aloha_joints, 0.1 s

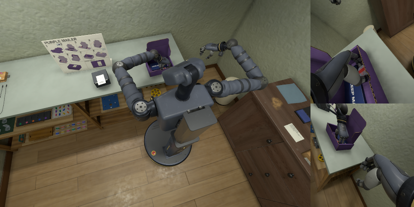R joints 106 102 -91 118 109 -60 -20, 421 -396 973, 14 10 -99, 81 56 17, 37, tips 15 21 124, 21 73 126, 4 73 125, -13 73 121, -28 75 109. L joints 92 13 -105 83 110 -42 -28, 508 -102 819, 0 0 -100, -3 100 0, 32, tips 15 -22 124, 24 -70 125, 7 -70 125, -10 -43 56, -22 -41 51. Torso joints 582. Base. Camera -246 264 1810, 41 -16 -90, -32 -95 2
[1.603, 0.219, -1.827, 1.449, 1.923, -0.730, -0.485, 0.34, 0.015, -0.022, 0.124, 0.024, -0.070, 0.125, 0.007, -0.070, 0.125, -0.010, -0.043, 0.056, -0.022, -0.041, 0.051, 1.858, 1.773, -1.596, 2.051, 1.908, -1.051, -0.354, 0.38, 0.015, 0.021, 0.124, 0.021, 0.073, 0.126, 0.004, 0.073, 0.125, -0.013, 0.073, 0.121, -0.028, 0.075, 0.109, 0.582, 0.000, 0.000, 0.000]

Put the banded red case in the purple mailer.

[1.603, 0.220, -1.827, 1.449, 1.924, -0.730, -0.484, 0.20, 0.015, -0.024, 0.124, 0.024, -0.069, 0.125, 0.007, -0.069, 0.125, -0.010, -0.042, 0.056, -0.021, -0.041, 0.052, 1.858, 1.772, -1.596, 2.052, 1.908, -1.051, -0.354, 0.38, 0.015, 0.021, 0.124, 0.021, 0.073, 0.126, 0.004, 0.073, 0.125, -0.013, 0.073, 0.121, -0.028, 0.075, 0.109, 0.582, 0.000, 0.000, 0.000]
